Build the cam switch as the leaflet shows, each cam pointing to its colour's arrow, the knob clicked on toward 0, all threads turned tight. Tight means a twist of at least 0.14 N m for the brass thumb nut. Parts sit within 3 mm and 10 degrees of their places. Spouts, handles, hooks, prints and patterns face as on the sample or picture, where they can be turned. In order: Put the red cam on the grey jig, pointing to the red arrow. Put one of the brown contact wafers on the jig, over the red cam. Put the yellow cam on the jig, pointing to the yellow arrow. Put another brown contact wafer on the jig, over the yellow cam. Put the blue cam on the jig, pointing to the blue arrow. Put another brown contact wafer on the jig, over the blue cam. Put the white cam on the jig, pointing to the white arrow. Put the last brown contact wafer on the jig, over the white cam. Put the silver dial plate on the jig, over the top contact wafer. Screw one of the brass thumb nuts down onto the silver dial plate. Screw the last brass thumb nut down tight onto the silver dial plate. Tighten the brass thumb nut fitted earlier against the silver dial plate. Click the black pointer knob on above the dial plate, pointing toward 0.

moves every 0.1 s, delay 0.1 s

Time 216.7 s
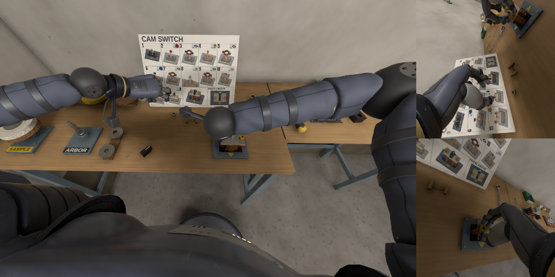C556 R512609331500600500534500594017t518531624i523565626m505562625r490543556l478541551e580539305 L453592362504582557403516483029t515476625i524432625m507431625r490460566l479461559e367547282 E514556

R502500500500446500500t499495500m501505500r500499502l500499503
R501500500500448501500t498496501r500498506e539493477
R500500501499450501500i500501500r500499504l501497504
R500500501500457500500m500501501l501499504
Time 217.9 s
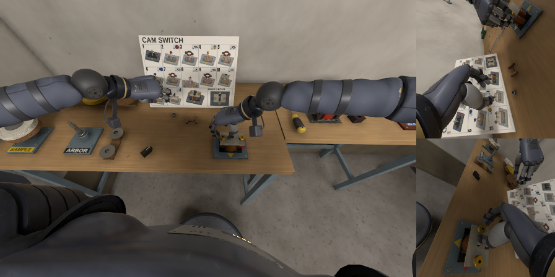C556 R512609332500600500403500525029t515525625i523568626m507569625r490541565l478539559e603536292 L453593362504582557403516483029t515476625i524432625m507431625r490460566l479461559e367547282 E514556

R500501500500461500500r500499501e489544508
R500501500500453500500
R499501501500448500500t499499500
R498500500500446500500e456506523
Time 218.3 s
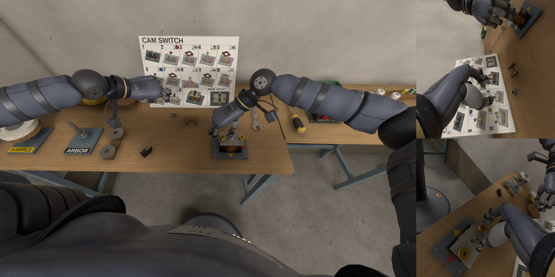C556 R512609332500600500407500464029t516525624i523568626m507569625r490540566l478539559e598554296 L453593362504582557403516483029t515476625i524432625m507431625r490460566l479461559e367547282 E514556

R498500500500445500500
R499500499501445500500
R499500499501445499500e452493515
R500501500501449499500
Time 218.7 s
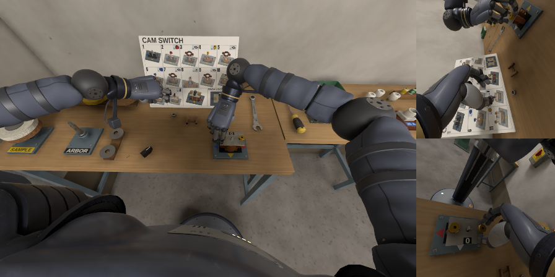C556 R512609331499600500462499408029t515525624i523568626m507569625r490540566l478539559e579557305 L453593362504582557403516483029t515476625i524432625m507431625r490460566l479461559e367547282 E514556

R500503500501462499500
R500505500501476498500t500505500i500494500m500494500
R501504500501486498500t500507500
Rt501507499i500496499m499496499r500500499
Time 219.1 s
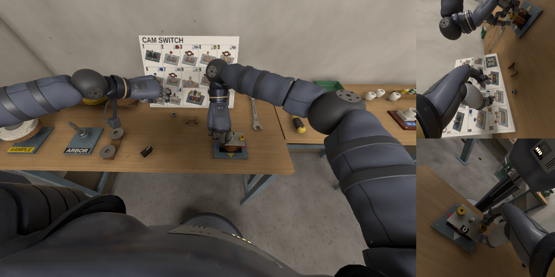C556 R511611332500600500511500401024t515527624i523565626m507566626r490540566l478539559e566555308 L453593362504582557403516483029t515476625i524432625m507431625r490460566l479461559e367547282 E514556

R501501500500506500500t501515496i499493498m499494497r500500497l501501498e504496500
R501501501500518500500t502521493i499490497m499491496
R502500501500535500500t502517494i499491497m500493497r500500497l501501497
R502500500500548500500t504517494i498489497r500500497
